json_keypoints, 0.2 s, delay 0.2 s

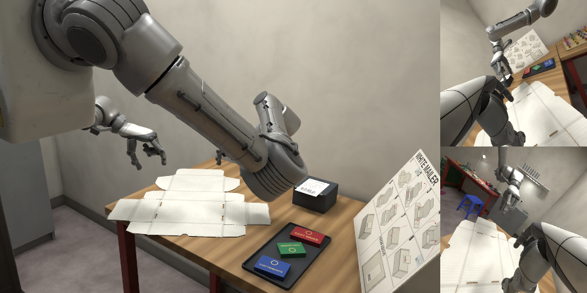R 573 -109 173, -4 26 -97, -14 95 26, 46, tips 12 8 133, 16 94 135, 6 47 80, -11 43 71. L 429 102 174, 14 -21 -97, -55 79 -26, 45, tips 12 -9 133, 17 -93 135, 6 -47 80, -11 -44 71. Base. Camera -252 -733 618, 73 59 -34, 63 -78 1
{"right": {"points": [578.7, -140.3, 288.6, 578.2, -140.7, 164.2, 568.7, -77.8, 181.5], "thumb": [11.8, 8.4, 132.9], "index": [16.4, 93.7, 134.8], "middle": [6.3, 47.4, 79.7], "ring": [-10.6, 43.3, 71.4]}, "left": {"points": [411.3, 127.6, 289.8, 410.5, 128.2, 165.5, 446.7, 76.4, 182.2], "thumb": [11.8, -8.6, 132.8], "index": [16.5, -93.3, 134.5], "middle": [6.4, -47.2, 80.4], "ring": [-10.6, -43.6, 71.1]}, "base": [0.0, 0.0, 0.000]}

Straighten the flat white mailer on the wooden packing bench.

{"right": {"points": [579.9, -122.7, 231.6, 582.0, -137.3, 108.1, 571.4, -73.4, 117.8], "thumb": [11.9, 8.3, 132.8], "index": [16.5, 93.1, 134.1], "ring": [-10.6, 43.3, 71.7]}, "left": {"points": [419.7, 118.7, 233.3, 411.5, 130.1, 109.7, 448.8, 77.8, 119.5], "thumb": [11.7, -8.5, 132.8], "middle": [6.4, -47.3, 79.8], "ring": [-10.6, -43.5, 71.2]}, "base": [0.1, -0.1, 0.000]}
